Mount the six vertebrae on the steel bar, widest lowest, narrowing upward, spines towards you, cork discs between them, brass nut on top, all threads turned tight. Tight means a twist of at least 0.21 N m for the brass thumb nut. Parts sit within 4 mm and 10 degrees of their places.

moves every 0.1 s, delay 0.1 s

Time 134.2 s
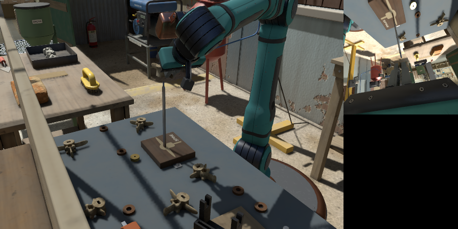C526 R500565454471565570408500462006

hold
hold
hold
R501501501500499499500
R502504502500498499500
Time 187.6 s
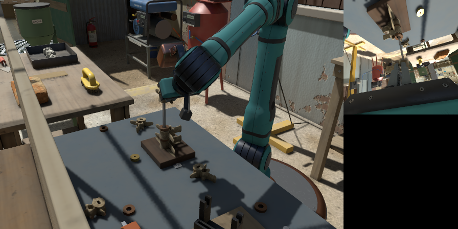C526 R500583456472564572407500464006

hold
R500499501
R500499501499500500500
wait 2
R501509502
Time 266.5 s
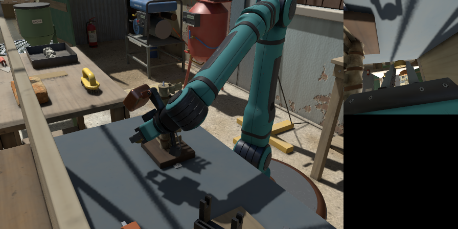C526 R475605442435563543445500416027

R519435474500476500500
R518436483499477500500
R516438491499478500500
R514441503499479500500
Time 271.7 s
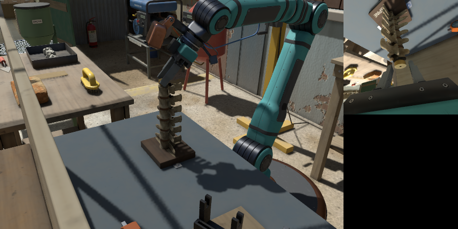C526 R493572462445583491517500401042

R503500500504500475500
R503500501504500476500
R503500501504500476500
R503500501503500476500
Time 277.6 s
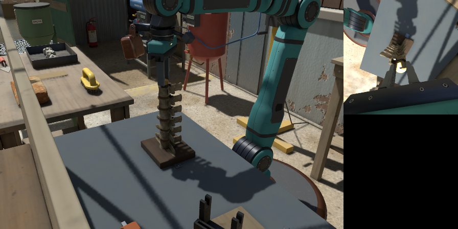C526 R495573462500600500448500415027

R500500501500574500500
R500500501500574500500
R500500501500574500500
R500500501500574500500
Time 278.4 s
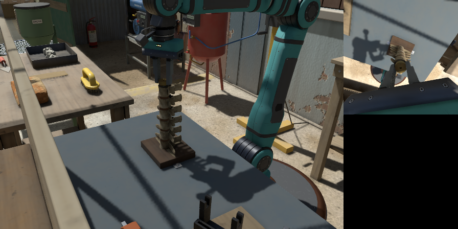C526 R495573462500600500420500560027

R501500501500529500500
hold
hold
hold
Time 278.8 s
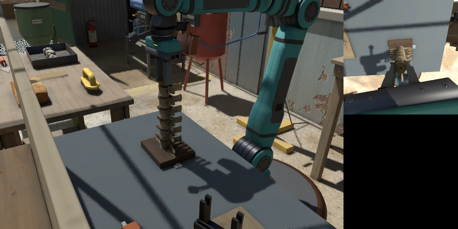C526 R495573462500600500438500578027

hold
R501500501500499500510
R501500501500499500509
hold
hold
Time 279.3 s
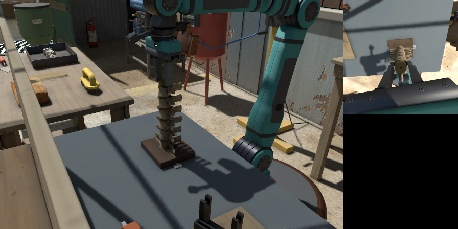C526 R495574462500600500438500578036

R501499501500488500500
R501499501500465500500
R501499501500445500500
R501499500500432500500
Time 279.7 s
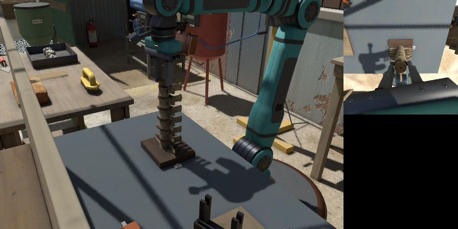C526 R495574463500600500423500564036

R501499500500428500500
R501499500500426501500
R501499501500426501500
R501499501500426501500
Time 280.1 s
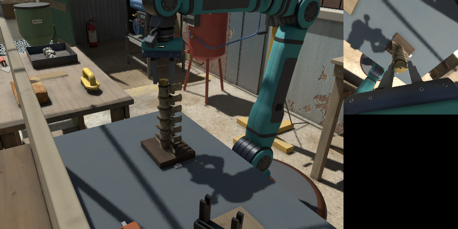C526 R495574462500600500401500488036

R501499501500426500500
R500499500500426500500
R501499500500426500500
R501499500500426501500
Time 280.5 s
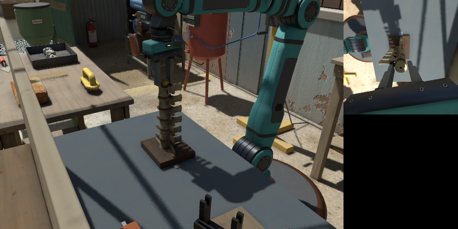C526 R495574463501600500442501418036

R501499501500426501500
R501498501500426500500
R501499501500426500500
R501499500500426500500
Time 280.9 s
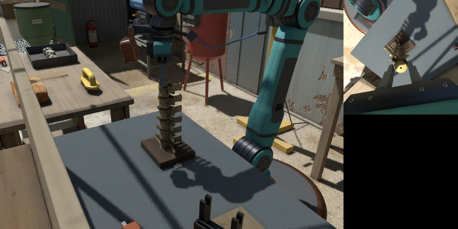C526 R495574463500600501522501402036

R501499500499426500500
R501499500499426500500
R501499501500426500500
R501499501500426500500
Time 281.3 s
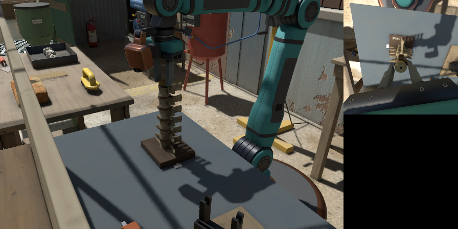C526 R495574462500600500587500451036

R501499501500426500500
R501499500500426500500
R500499500500426500500
R501499500500426500500
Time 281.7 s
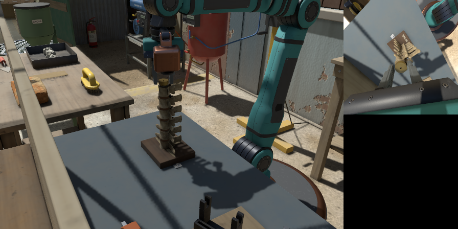C526 R495574462500600500595500532036

R501499501500426500500
R501499501500426500500
R501498501501426500500
R501499500501426500500
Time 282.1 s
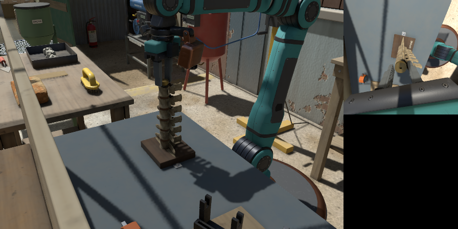C526 R495574463500600499540501592036

R501499500501438500500
R501499500500460500500
hold
hold
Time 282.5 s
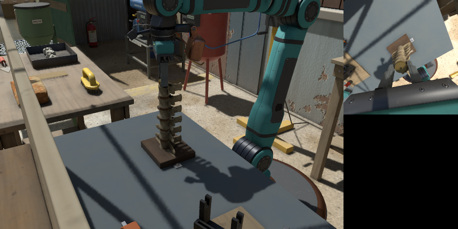C526 R495574462500600500478500598036

hold
hold
R501499501500500500464
hold
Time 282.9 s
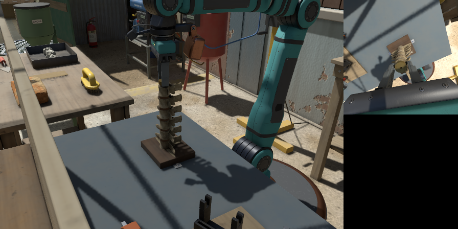C526 R495574462500600500475500597036

hold
hold
R501499501500513500500
R501499501500535500500
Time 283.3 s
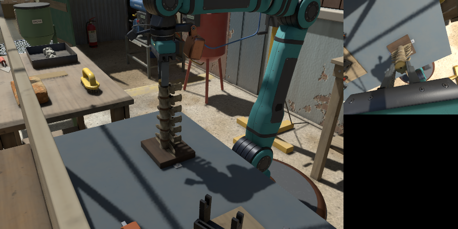C526 R495574462500600500475500597029

R501499501500556500500
R500499501500568500500
R500499501500572500500
R500499501500573500500
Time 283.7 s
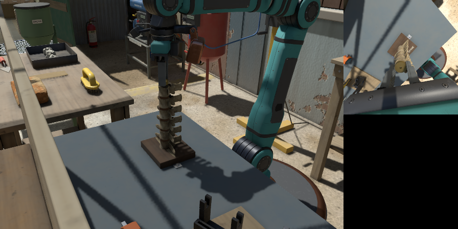C526 R495574462500600500534500594029

R500499501500574500500
R500499501500574500500
R500499501500574500500
R500499501500574500500
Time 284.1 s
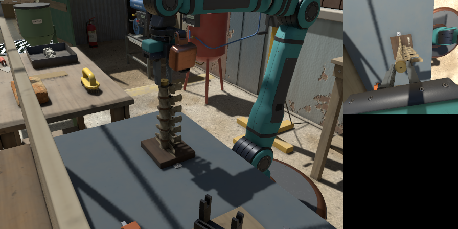C526 R495574462500600500593500538029

R500499501500574500500
R500499501500574500500
R500499501500574500500
R500499501500574500500
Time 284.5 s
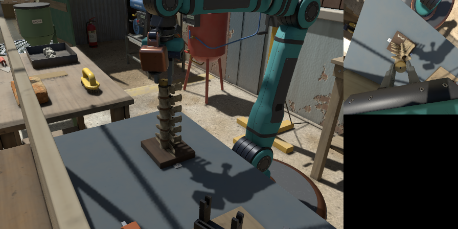C526 R495574462500600500590500457029

R500499501500575500500
R500499501500575500500
R500499501500574500500
R500499501500574501500
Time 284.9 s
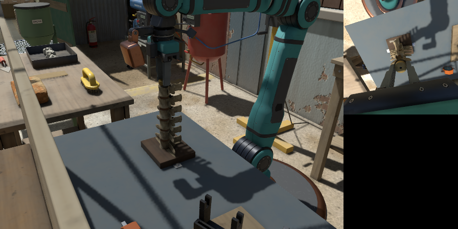C526 R495574462500600500528500404029

R500499501500574501500
R500499501500574501500
R500499501500574500500
R500499501500574500500
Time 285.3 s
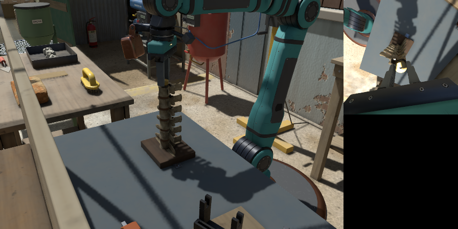C526 R495574462500600500448500415029

R500499501500574500500
R500499501500574500500
R500499501500574500500
R500499501500574500500
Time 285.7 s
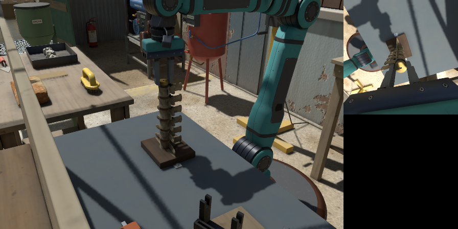C526 R495574462500600500402500482029

R500499501500574500500
R500499501500575500500
R500499501500562500500
R500499501500540500500
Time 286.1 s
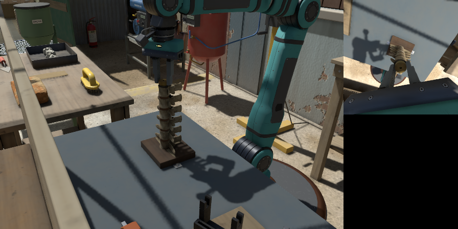C526 R495574462500600500420500561029

hold
hold
hold
hold
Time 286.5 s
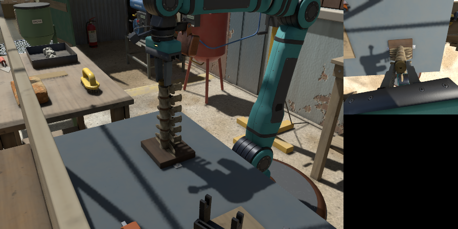C526 R495574462500600500438500578029

R501499501500500500510
R501499501500500500507
hold
hold
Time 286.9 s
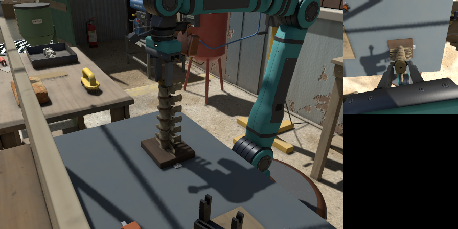C526 R495574463500600500438500579036

R501499500500495500500
R501499500500476500500
R500499500500454500500
R501499501500437500500
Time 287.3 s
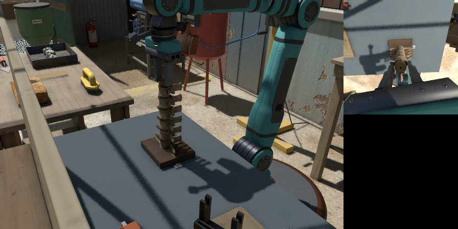C526 R495574462500600500428500570036

R501499501500429500500
R501499501500427500500
R501499500500426500500
R501499500500426501500
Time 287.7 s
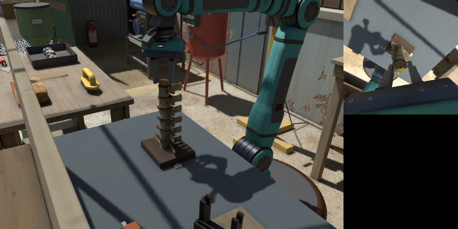C526 R495574463501600500400501499036

R501499500500426501500
R501499501500426501500
R501499501500426500500
R501499501500426500500
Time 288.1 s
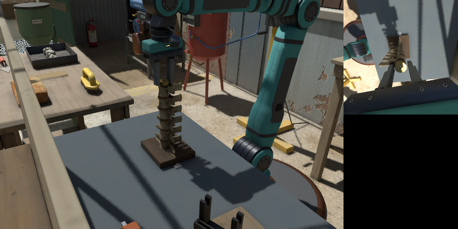C526 R495574462500600500434500425036

R501499500500426500500
R501499500500426500500
R501499500500426500500
R501499501499426500500
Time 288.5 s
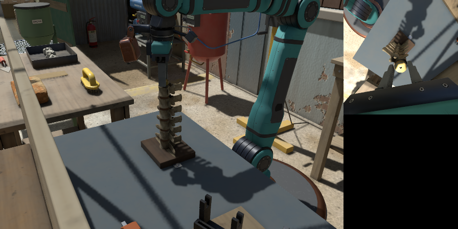C526 R495574462500600501511501401036

R501499501499426500500
R501499501499426500500
R501499501500426500500
R501499500500426500500
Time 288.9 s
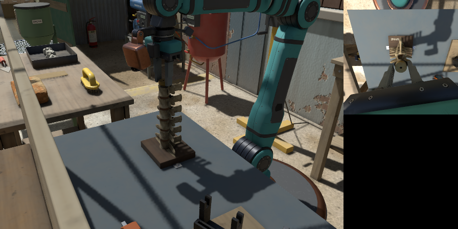C526 R495574462500600500581500442036

R501499500500426500500
R501499500500426500500
R500499501500426500500
R500499501500426500500
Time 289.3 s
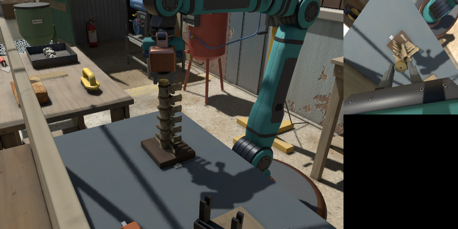C526 R495574462500600500598500522036

R501499501500426500500
R501499500500426500500
R501499500500426500500
R501499500500426500500
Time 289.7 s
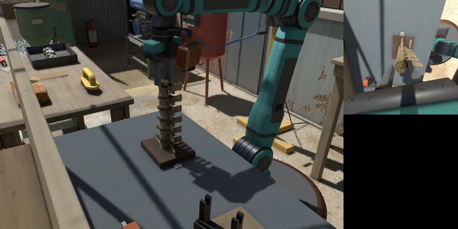C526 R495574462500600500549500587036

R501499501500430500500
R501499501501449500500
R501499501501471500500
hold
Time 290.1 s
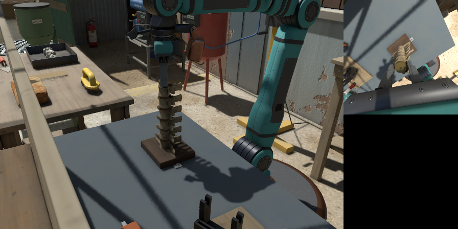C526 R495574463500600500481500598036

R501499500500497500500
hold
R501499500500500500464
hold
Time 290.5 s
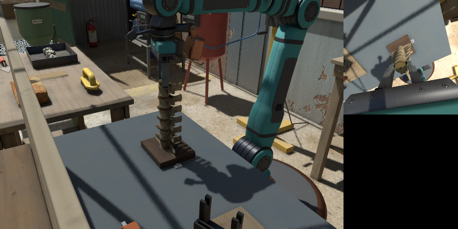C526 R495574462500600500475500597036

hold
hold
R501499501500504500500
R501499501500524500500
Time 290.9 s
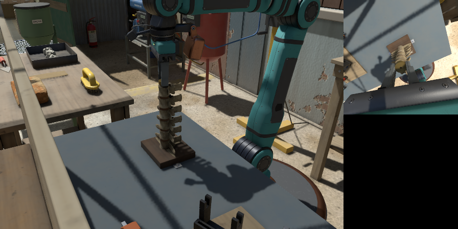C526 R495574462500600500476500597027

R501499501500546500500
R501499501500563500500
R501499501500570500500
R501499501500573500500
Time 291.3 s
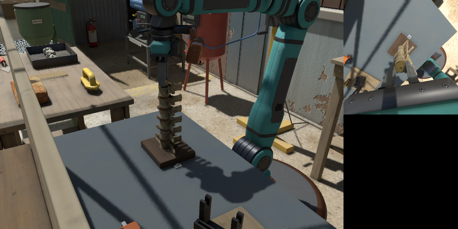C526 R495574462500600500534500594027

R501499501500574500500
R501499501500574500500
R501499501500574500500
R500499501500574500500
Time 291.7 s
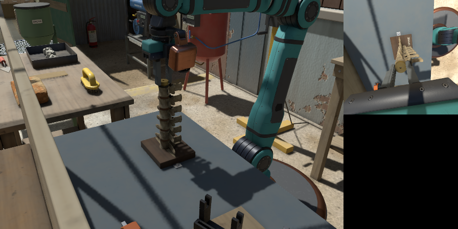C526 R495574462500600500592500538027

R500499500500574500500
R500499500500574500500
R500499500500574500500
R500499501500574500500
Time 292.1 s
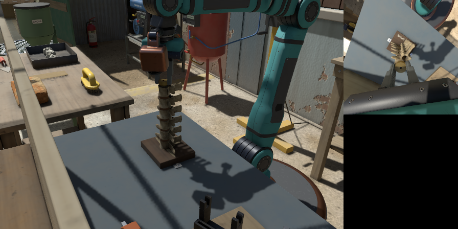C526 R495574462500600500590500457027

R500499501500575500500
R500499501500575500500
R500499501500574500500
R500499501500574500500
